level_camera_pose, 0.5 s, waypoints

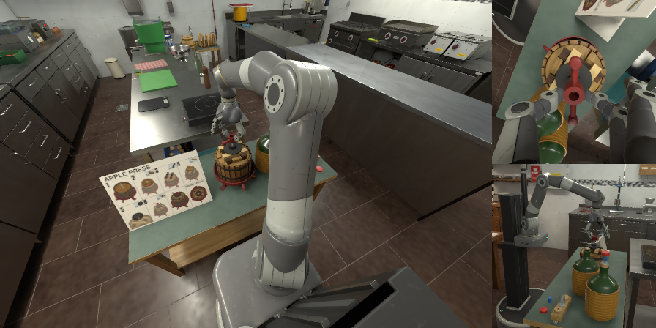R -70 515 635, 0 100 0, -82 0 58, 31, tips 0 -29 175, 30 97 176, 0 26 177, -30 97 176. Base. Camera 833, 0 75 66, 100 0 0
R483629409500600500418500558031t500500500i500500500m500500500r500500500 B500500500

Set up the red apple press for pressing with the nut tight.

R483631408500600500418500557016t500525490m500463483
